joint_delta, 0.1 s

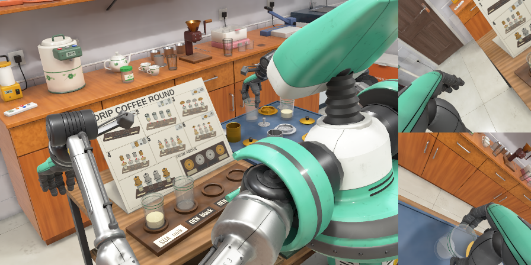R joints 98 43 -84 46 76 -56 17, 728 -425 84, 0 0 -100, 98 -21 0, 49, tips 15 12 124, 24 77 125, 7 77 125, -10 40 61, -21 40 55. L joints 114 114 -69 124 98 -84 11, 350 447 243, 0 0 -100, -100 1 0, 96, tips 15 12 123, 21 -106 124, 4 -106 125, -13 -107 122, -28 -104 102. Torso joints 201. Base. Camera -327 652 685, 72 -55 -43, -63 -77 -7

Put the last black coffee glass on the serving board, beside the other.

R501501500502499498501485t501519498i499490499m500490497r500501497l500500498
